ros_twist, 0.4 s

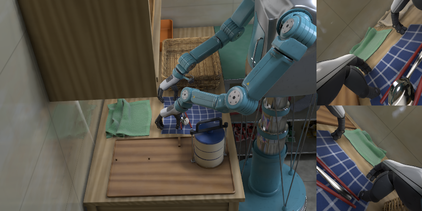R 501 -121 15, 0 0 -100, 99 14 0, 43, tips 15 18 124, 21 76 126, 4 77 125. L 497 79 14, 0 0 -100, -99 14 0, 54, tips 15 -13 124, 21 -81 125, 4 -82 125. Base. Camera 434 1413 1221, 6 -78 -63, -100 -2 -7

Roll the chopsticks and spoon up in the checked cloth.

right_twist: {linear: {x: -0.008, y: -0.001, z: 0.000}, angular: {x: 0.00, y: 0.00, z: 0.00}}
right_gripper: {position: 0.000}
right_thumb: {thumb_x: 0.004, thumb_y: 0.053, thumb_z: -0.016}
right_index: {index_x: 0.000, index_y: -0.039, index_z: -0.009}
right_middle: {middle_x: 0.000, middle_y: -0.027, middle_z: -0.005}
left_twist: {linear: {x: -0.010, y: 0.001, z: 0.000}, angular: {x: 0.00, y: 0.00, z: 0.00}}
left_gripper: {position: 0.011}
left_thumb: {thumb_x: 0.002, thumb_y: -0.029, thumb_z: -0.006}
left_index: {index_x: 0.000, index_y: 0.027, index_z: -0.005}
left_middle: {middle_x: 0.000, middle_y: 0.021, middle_z: -0.002}
cmd_vel: {linear: {x: 0.000, y: 0.000}, angular: {z: 0.000}}
